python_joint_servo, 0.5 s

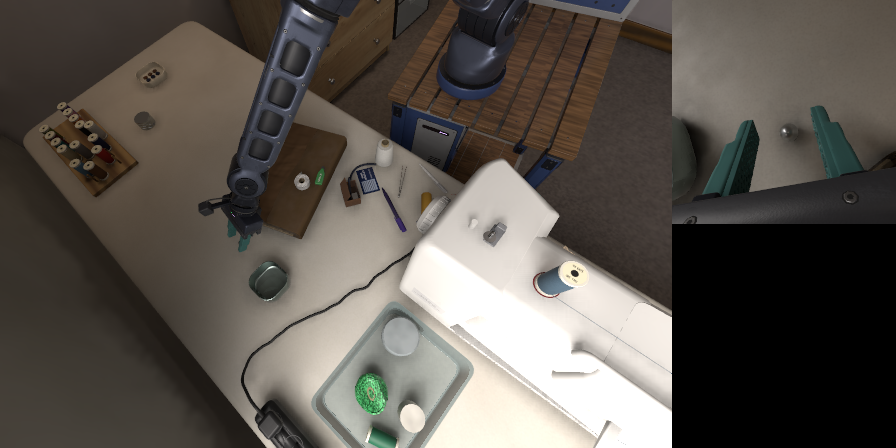R joints 17 44 -7 98 39 8 143, 947 -404 44, 50 -19 -85, -35 -94 0, 44. Camera 1029 25 766, -30 -28 -91, -50 86 -10
arm.servo_j([0.290, 0.766, -0.130, 1.708, 0.676, 0.139, 2.497])
arm.gripper.move(0.044)

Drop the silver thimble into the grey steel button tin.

arm.servo_j([0.312, 0.797, -0.103, 1.695, 0.684, 0.124, 2.482])
